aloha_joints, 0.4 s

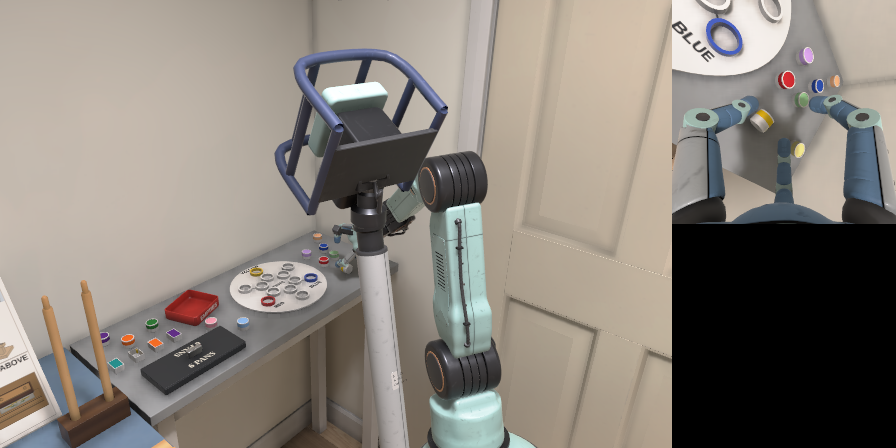R joints 15 -9 125 71 22 -26, 510 -45 62, 70 14 -70, 52 -78 35, 65, tips 0 -41 147, 35 20 146, -35 21 147. Torso joints 16. Base. Camera -656 670 787, 78 -46 -42, -51 -86 0
[0.269, -0.161, 2.183, 1.244, 0.392, -0.462, 0.46, 0.000, -0.041, 0.147, 0.035, 0.020, 0.146, -0.035, 0.021, 0.147, 0.016, 0.000, 0.000, 0.000]

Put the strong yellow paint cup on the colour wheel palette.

[0.192, -0.070, 1.916, 0.345, 0.654, 0.444, 0.46, 0.000, -0.041, 0.147, 0.035, 0.020, 0.146, -0.035, 0.021, 0.147, 0.016, 0.000, 0.000, 0.000]
